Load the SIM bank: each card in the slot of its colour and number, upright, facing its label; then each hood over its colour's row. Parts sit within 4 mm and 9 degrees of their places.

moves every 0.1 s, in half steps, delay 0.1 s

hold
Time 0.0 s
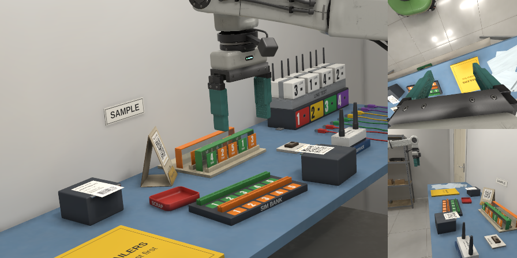C514 R516569529500600500424500435094e576522474

Re499510502
Re499530504
Re498538506
hold
hold
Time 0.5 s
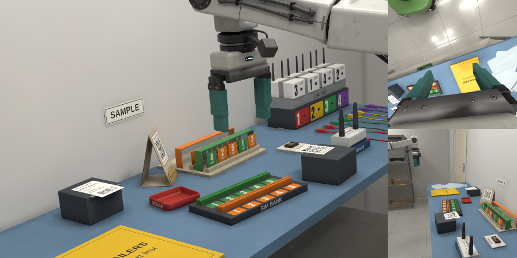C514 R516569529500600500424500435094e576527475

hold
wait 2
B503498500
B507496500
B511493500
B514491500
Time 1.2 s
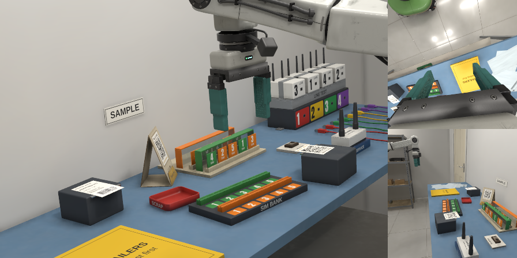C514 R515569531500600500424500435094e575527476

B518489500
B522487500
B525485500
B528483500
B530481500
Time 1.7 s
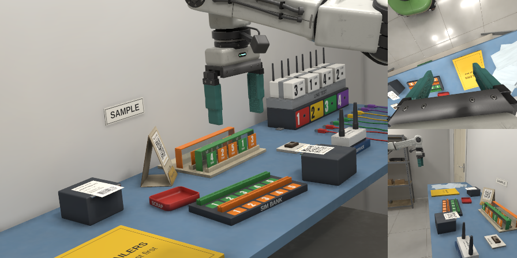C514 R513569543500600500424500435094e573527489

B533479500
B536478500
B538477500
B539476500
B541475500
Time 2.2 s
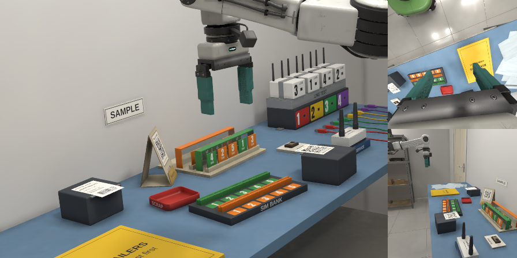C514 R510569565500600500424500435094e570527511

B542474500
B542474500
B542474500
B543474500
B542474500
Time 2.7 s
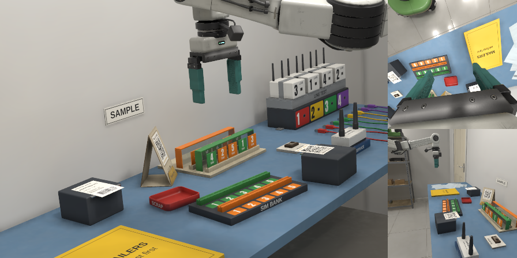C514 R506569591500600500424500435094e566527537

B541474500
B540475500
B539477500
B537478500
B534479500
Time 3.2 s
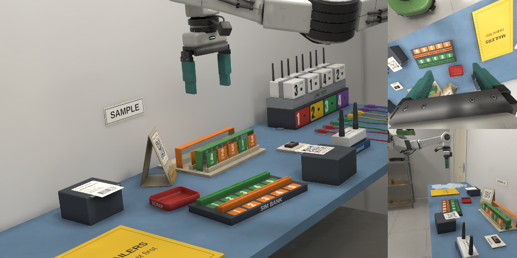C514 R502569618500600500424500435094e562527563

B531480500
B529482500
B526484500
B523486499
B519488500
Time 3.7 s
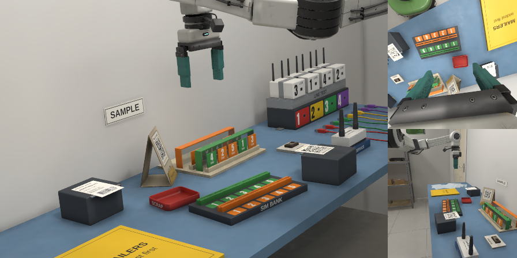C514 R499569637500600500424500435094e559527583

B516490500
B512492500
B508495500
B504498500
hold
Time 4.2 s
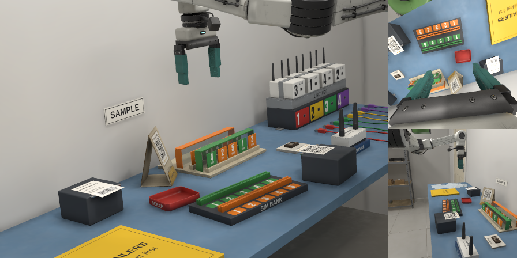C514 R497569647500600500424500435094e557527592

hold
hold
hold
R510500507500506500460
R520500515500514500460e504484493
R534500525500524500460e505476491
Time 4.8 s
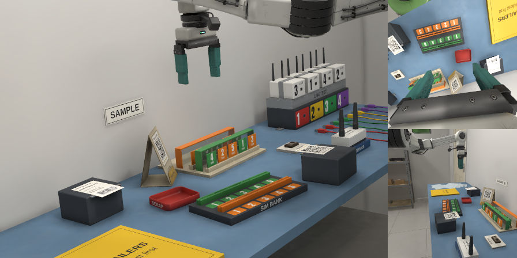C514 R498569647500600500423500436094e557527593

R546500533500532500460e504484493
R553506540500538500460
R554510540500538500460
R553516540500538500460
R551522539501538498461
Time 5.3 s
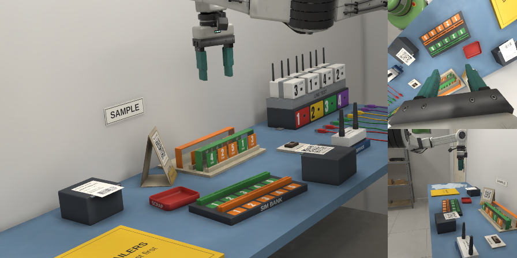C514 R509570656499600500408499461057e558525591

R547530538501538498500
R544538535500538500500e498520506
R539544529500538500500e498518506
R536548526500538500500
R532554525500540500500
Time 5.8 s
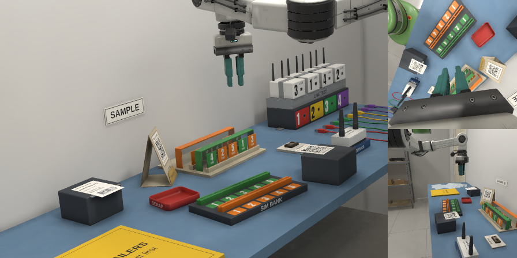C514 R521579666500600500400500494018e558530593

R528556524500540500500
R526560519501538498500
R522560517501538498500
R520562515500538500500
R519562514499538502500e503524505
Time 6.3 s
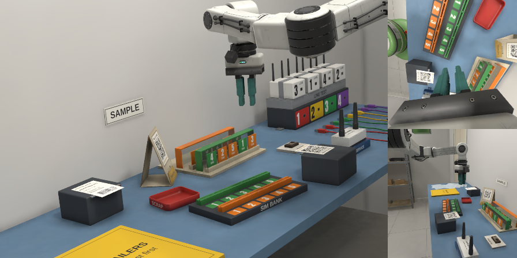C514 R528594671501600500404501529018e558539595

R517564512500538500500e503520505
R513564511500538500500e509538505
R512562508500536500500
R510558507500534500500
R506544506500526500500
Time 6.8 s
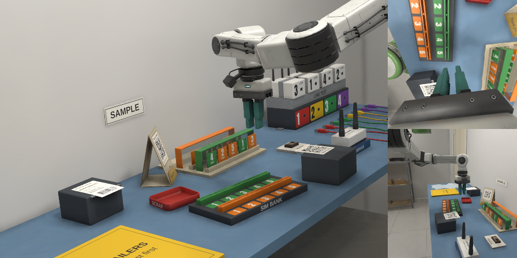C514 R532611674500600500420500560018e559548597

R505528504502516501500
R504512501502508501500
R502504501
hold
hold
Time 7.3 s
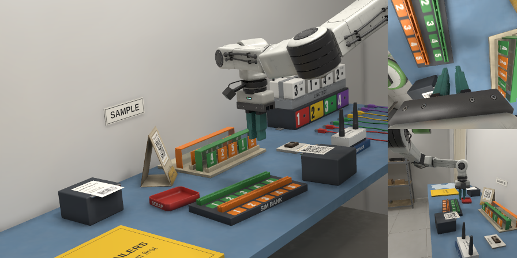C514 R533618675500600500429500571018e560551597

hold
R491498508500500500492
R479498519
R462500534500498500500
R447504548500496500500
R430508562500494500500
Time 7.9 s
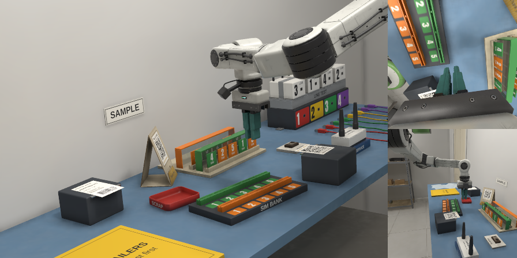C514 R529618679500600500429500570009e557551602

R421512572500492500500
R418518575499492502500
R421524572499492502500e464500595
R435530559499494502500e474500584
R448530546501496503500
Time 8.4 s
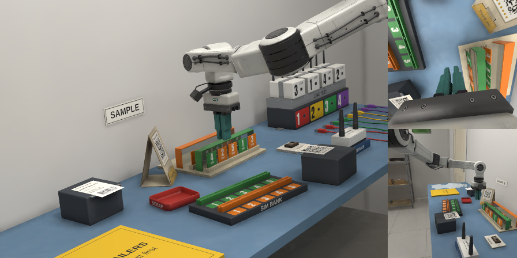C514 R509622696501600500425501566009e546552624

R468528530
R480520517
R491510508
R497502503500500500500
hold
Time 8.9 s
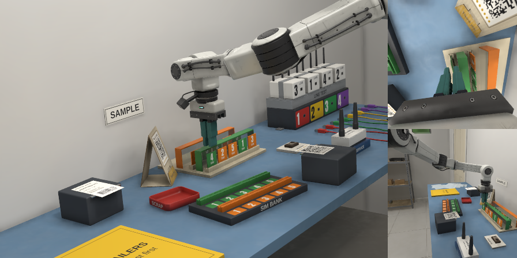C514 R501628704500600500423500564009e544553635

hold
hold
R501504498
R501508498
R500516500500498500500
R500522500
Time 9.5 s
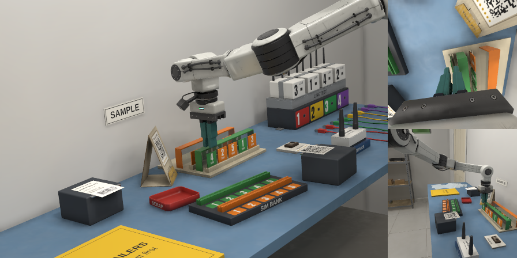C514 R501629704500600500423500564009e544554635

R502532501
R500536500
R500530500
R502518501
R500508500
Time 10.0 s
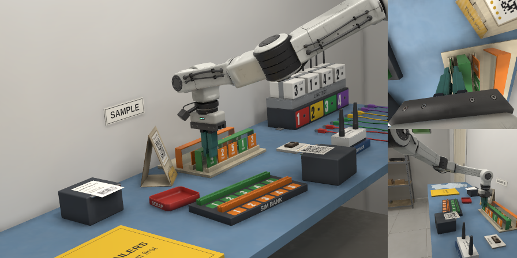C514 R501637704500600500423500563009e545558637

R500502500
hold
R500498500500500500491
hold
hold
hold
